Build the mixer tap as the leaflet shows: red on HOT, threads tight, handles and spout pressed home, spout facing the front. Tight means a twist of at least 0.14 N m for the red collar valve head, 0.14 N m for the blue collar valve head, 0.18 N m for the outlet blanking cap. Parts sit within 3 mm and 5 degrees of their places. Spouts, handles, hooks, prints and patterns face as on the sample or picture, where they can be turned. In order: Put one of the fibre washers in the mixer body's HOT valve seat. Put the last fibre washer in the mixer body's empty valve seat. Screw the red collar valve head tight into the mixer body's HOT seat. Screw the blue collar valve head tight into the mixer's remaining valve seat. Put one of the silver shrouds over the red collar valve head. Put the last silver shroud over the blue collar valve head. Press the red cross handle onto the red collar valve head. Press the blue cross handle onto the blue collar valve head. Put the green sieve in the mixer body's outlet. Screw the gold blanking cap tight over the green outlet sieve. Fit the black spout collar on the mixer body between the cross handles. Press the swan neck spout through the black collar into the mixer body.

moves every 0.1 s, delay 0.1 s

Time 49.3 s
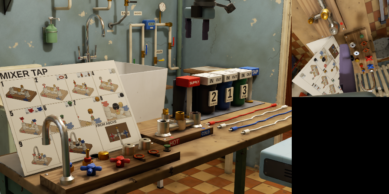C511 R545525572501600504555503416072e612450531

hold
B500505500
B501518500
B502533500
B501544500
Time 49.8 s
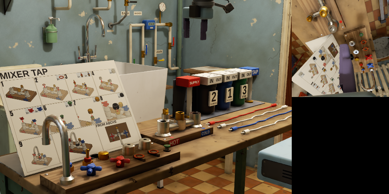C511 R542525569501600504555503416072e610450529

B501547500
B502542500
B502529500
B501513500
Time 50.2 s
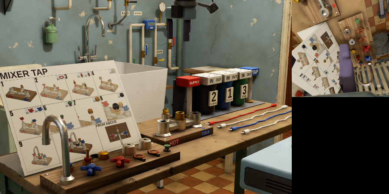C511 R528525556502600504555503416072e597450516

hold
hold
hold
hold
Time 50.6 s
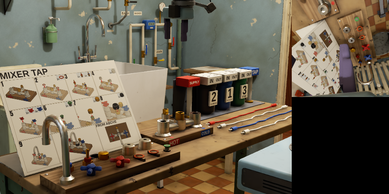C511 R527525555501600504555503416072e594450514

hold
R500503498501494498471
R499508497503487495500
R498513495506478492500
R497517493509472491500
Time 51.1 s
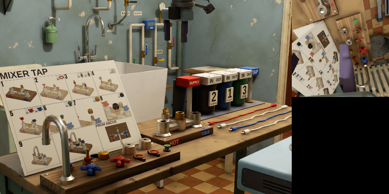C511 R527527555504600507562503422061e593450515

R497519492512468491500
R496519492513466492500
R495519492514465493500
R495519492514466495500
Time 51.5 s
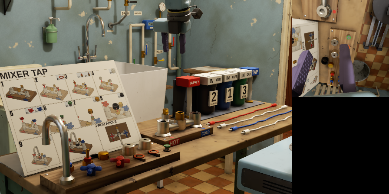C511 R526535552510596526591502458043e590450513

R494518492514467497500
R494517493514469499500
R494517493514470501500
R493516493513471503500
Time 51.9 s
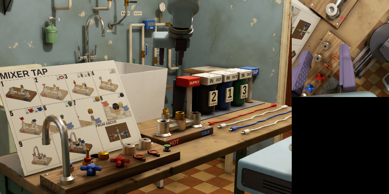C511 R523543548496588548600501507043e590450510

R493514492512473504500
R494512493510476504500
R495510494507481503500
R497507496505487502500
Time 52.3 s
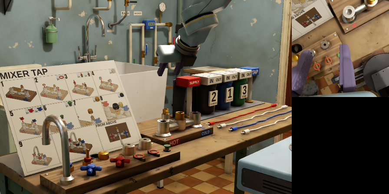C511 R521548545473579556590501543043e591450508

R498503498503492502500
R499501499501497501500
hold
hold
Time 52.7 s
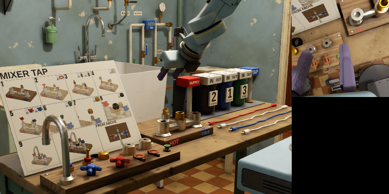C511 R519551544461574555582500558043e590450508

R495502495500498500500
R489507490500494500500
R484517487500489499500
R482526485500486499500
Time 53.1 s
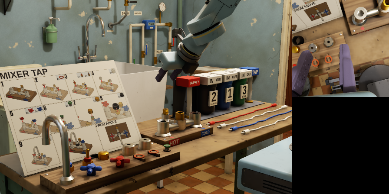C511 R518552542460574554580500559043e588450508

R483532485499483499500
R486533487499482500500
R489533489499482500500
R489533490499482499500
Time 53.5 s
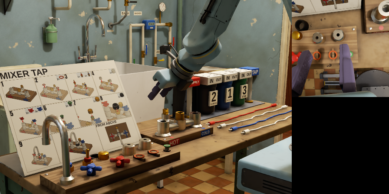C511 R511563536450575543565499576043e576455513

R491534491500481499500
R493534492500482499500e474525538
R495532493499485499500e481529552
R496528495499487500500e489535566
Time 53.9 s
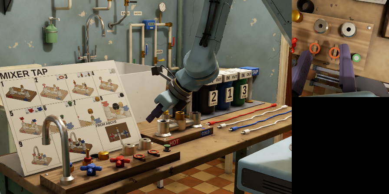C511 R506580531441576526540499592043e564464526

R497526497500489500500e496542572
R497523498500491500500e500544566
R498519499500493500500e502542554
R499511499500496500500e502527532
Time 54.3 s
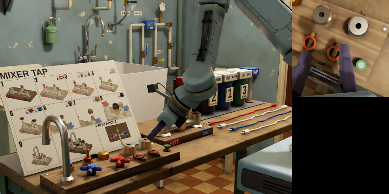C511 R505591529438577516524500597043e561481554

hold
hold
hold
hold
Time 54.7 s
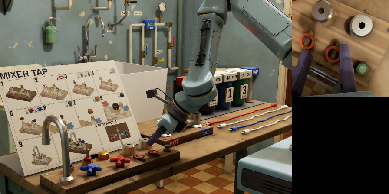C511 R505594529437577514521500598043e561488563

hold
R501504500e501510511
R502508500500499500500e502521521
R502512500e502531528
R501514498e504543534
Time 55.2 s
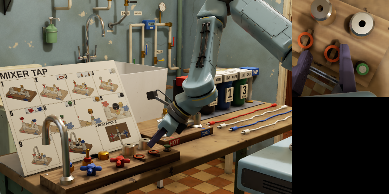C511 R505595529437577513521500598043e562492567

R500513498e506550535
R499509499e508544530
Re505526516
R500502500
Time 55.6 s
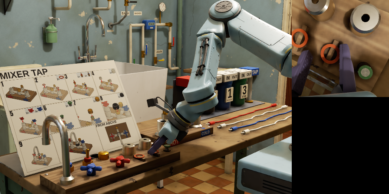C511 R505600528437577513520500598043e564511580

hold
hold
R500500500500500500484
hold
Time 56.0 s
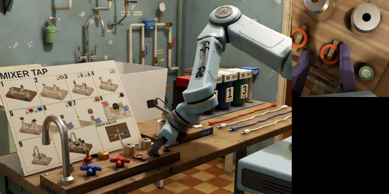C511 R505601528437577513520500598043e564513582

hold
hold
hold
hold
R500493500
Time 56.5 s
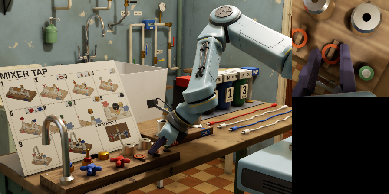C511 R505601528437577513520500598029e564513582

R501484502500501500500
R502475509500504500500
R504470519500506500500
R507471531500509500500e535473504
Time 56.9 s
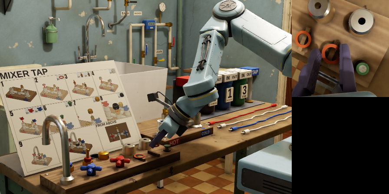C511 R505595530437577515523500597029e568507581

R509476539500511500500e539480507
R509482545500512500500
R510487547500512500500
R511492548500512500500
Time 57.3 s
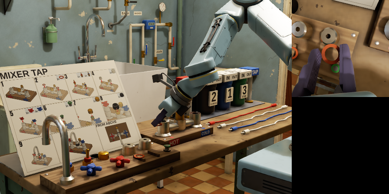C511 R509584546440577524537500593029e583497583

R511497548500512500500e529498507
R510501546500510500500e525503508
R509506540500508500500e520506508
R507508530500506500500e512508507
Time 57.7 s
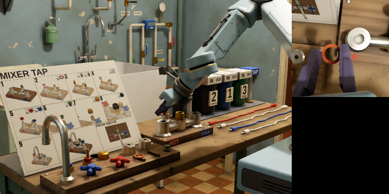C511 R513582566445577533552500585029e596495585

R504509518500504500500e506508506
R502506508
R501502502
R500500500
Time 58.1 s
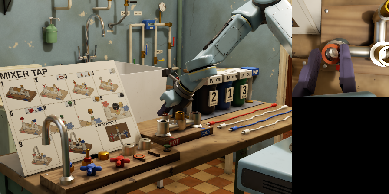C511 R515585575448577537558500582029e600498588

hold
R500501500
R500505500
R499509500501500500500
R499511500
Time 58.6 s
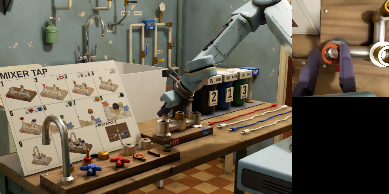C511 R515586575448577537558500582029e600498588

R500509500
R500506500
hold
hold
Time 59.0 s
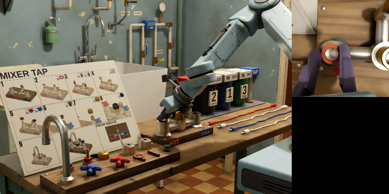C511 R515590576448576537558500582029e598501589

R500501500500500500506
hold
hold
hold
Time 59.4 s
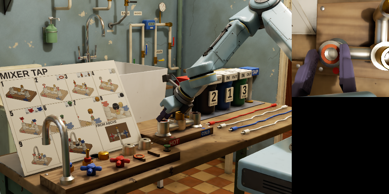C511 R515590576447576538558500582034e598501590

hold
hold
R499493498500499500510
R498485495
R494483480500499500500e491487491
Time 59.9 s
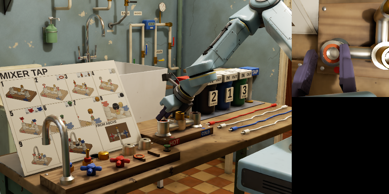C511 R515588575447576537557500582035e598500589

R488487463e476490489
R484493453500498500500e463494486
R483497448500498500500e457497485
R482501448500498500500e453501483
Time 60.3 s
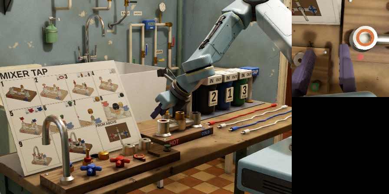C511 R510583559446576536555500583042e590496584

R482504448500498499500e451503480
R483507448499498499500e451506478
R483509450499498500500e452509476
R484513452500498500500e452513475
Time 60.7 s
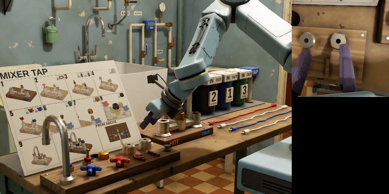C511 R503585539446577534553500585044e569497576

R486516457500498500500e456516475
R490517469e467516481
R493515481500499500500
R497509492
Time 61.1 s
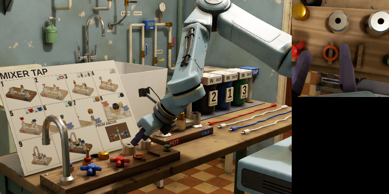C511 R497592520445577533551500586044e551503566

hold
hold
hold
R500504501
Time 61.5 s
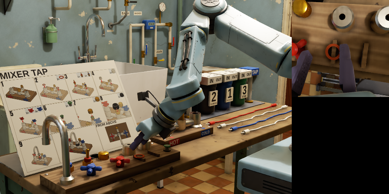C511 R497593519445577533551500586044e548505564

R500508502
R499512501
R499514499
R499512498
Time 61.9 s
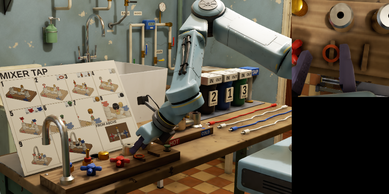C511 R497597520445577533551500586044e547507564

R500510499
hold
R500501499
hold
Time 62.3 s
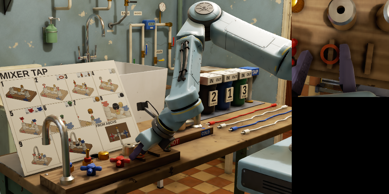C511 R496601519445577533551500586044e544510563

R500500500
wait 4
R500500501
hold
hold
hold
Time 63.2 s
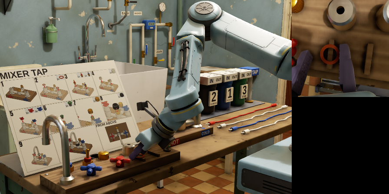C511 R496601519445577533551500586044e544510563

R500500500500500501483
hold
hold
hold
hold
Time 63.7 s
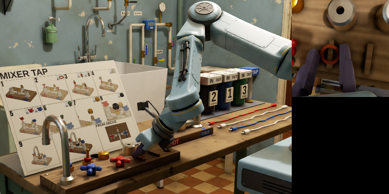C511 R496601519445577533551500586028e544510563

hold
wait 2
R501491500e504496502
R503482504500501500500e511487505
R510475516500502500500e524479511
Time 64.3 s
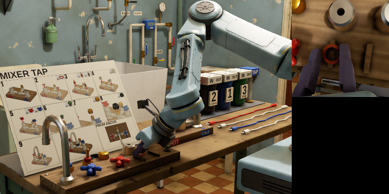C511 R497598519445577533551500586028e545510564

R516473529500504500500e536475518
R523477539500505500500e544476523
R525482544500506500500e548480524
R527487546500507499500e549484523
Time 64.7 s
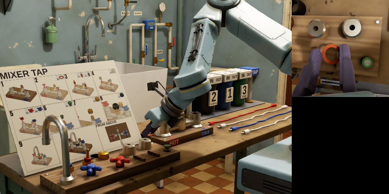C511 R504588533447577536556500583028e559500571

R528490548500507499500e551487521
R528492547500507500500e551489518
R528494547500507500500e550491515
R528495548500508500500e550492512
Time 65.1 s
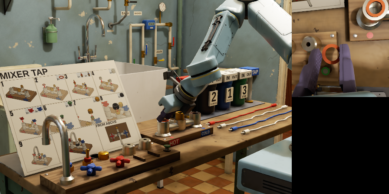C511 R516583553451577541564500576028e581494580

R528496548500508500500e549494509
R528497548500508500500e548496507
R529498549500507500500e547498506
R528500547500507500500e543500504
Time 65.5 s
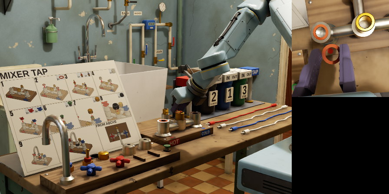C511 R528582574456577546573501568028e603492584

R528502548500507500500e541502502
R527505546500506500500e537505502
R525506542501504500500e532506502
R520507533501503500500e523507503
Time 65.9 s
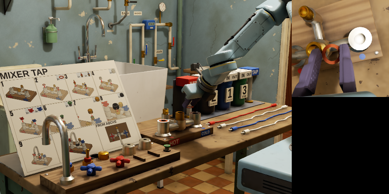C511 R540583594460577550579501561028e620492586

R513508521500502500500e514508503
R505505510
hold
hold
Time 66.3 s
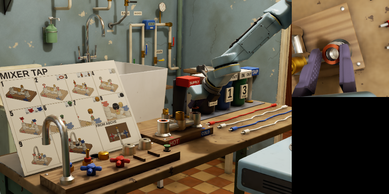C511 R545586602462577551580501560028e627495587

hold
hold
hold
R500500499
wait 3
R501504500500501500500
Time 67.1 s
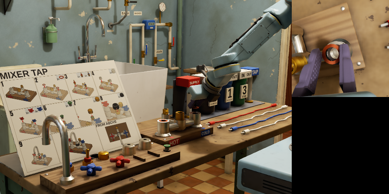C511 R545585602462577551580500560028e627495587

R501509500
R501511500
R500509500
R500505500
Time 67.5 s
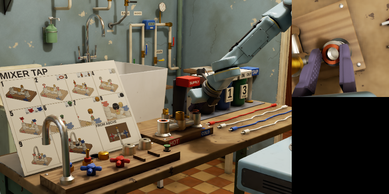C511 R545588602462577552581500559028e627497588

hold
hold
R500500500500500500507
hold
hold
